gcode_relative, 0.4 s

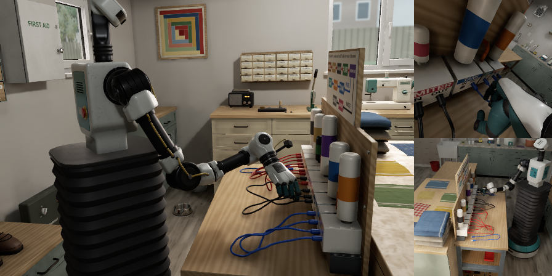R 450 -448 110, 14 -13 -98, -21 -97 10, 13, tips 18 27 107, 17 67 107, 6 43 74, -10 40 66, -22 39 59. Base. Camera -400 -1220 593, 54 81 -22, 83 -56 -4

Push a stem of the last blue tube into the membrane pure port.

G91 G1 X-4.0 Y-2.6 Z0.6 A0.1 B-0.2 C0.0 S13.3
M100 (base) 11.9 20.6 2.7
